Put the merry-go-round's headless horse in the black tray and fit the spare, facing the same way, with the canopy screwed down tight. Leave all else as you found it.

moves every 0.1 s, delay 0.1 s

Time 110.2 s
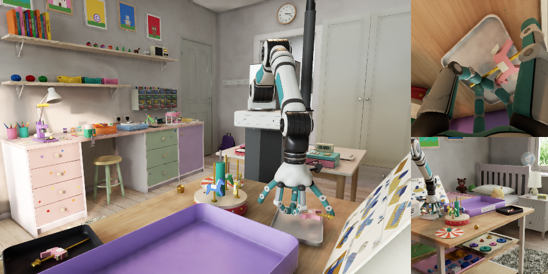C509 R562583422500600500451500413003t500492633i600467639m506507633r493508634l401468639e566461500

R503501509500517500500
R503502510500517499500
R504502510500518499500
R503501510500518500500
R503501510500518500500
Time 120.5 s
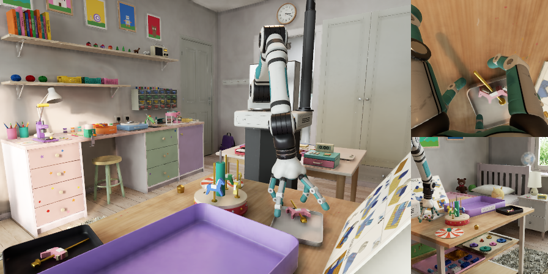C509 R570584444517599500496500400158t500381627i535489647m567593631r431595629l465489647e564448508

Ri492502501l508502501
Ri492503501l508503501
Ri492503501l508503501
Ri492503500l508503500
Ri492503500l508503500
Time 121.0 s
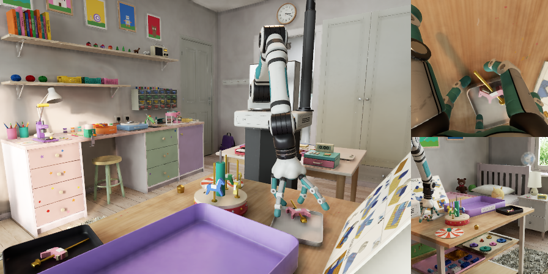C509 R570584444517599500496500400158t500381627i524492649m567593631r431595629l476492649e564448508

Ri492503499l508503499
Ri491503498l510503498
Ri490503497l509503497
Ri493502498
hold
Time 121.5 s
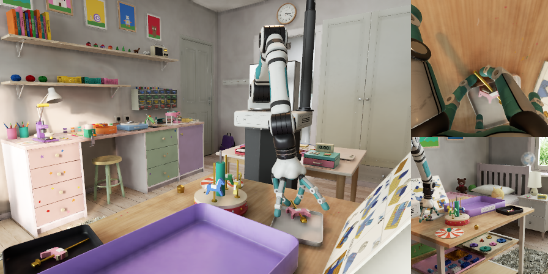C509 R570584444517599500496500400158t500381627i512497648m567593631r431595629l489497648e564448508

R499501499i499500500m501500500l501500500
R499498499500500501500
R499493498500500502500m500501500
R499487496500500503500m501501499
R500483493500500504500
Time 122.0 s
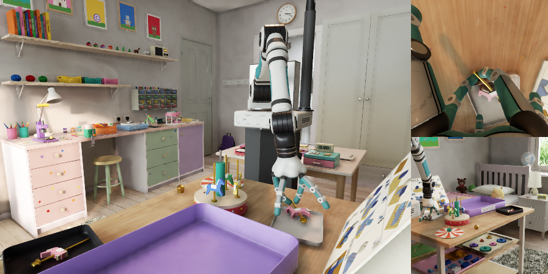C509 R570582444515599500496500400158t500381627i510497648m568594630r431595629l490497648e565446508

R500478489500500505500
R500475486500500507500
R499475482500500507500
R499478480501500507500
R499483481501500505500
